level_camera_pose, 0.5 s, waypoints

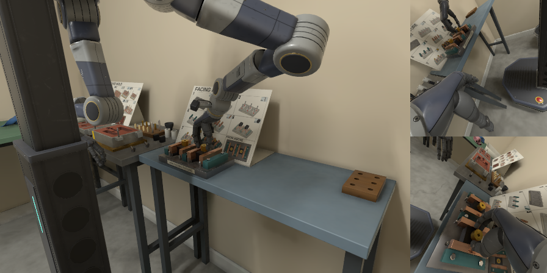R -17 298 854, 1 100 0, -60 1 80, 30, tips 15 24 124, 24 70 125, 6 70 125, -10 41 65, -22 39 59. L -479 366 887, 0 100 0, -100 0 -1, 96, tips 15 12 123, 21 -106 124, 4 -106 125, -13 -107 122, -28 -104 102. Base. Camera 1203, -1 30 96, 100 4 0
R496575464501600500440501580030t500500500i500500500m500500500r500500500l500500500 L380592472500600500400500499096t500500500i500500500m500500500r500500500l500500500 B500500500

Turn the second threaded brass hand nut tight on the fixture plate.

R496575464501600500402501522031i500499501m500499500
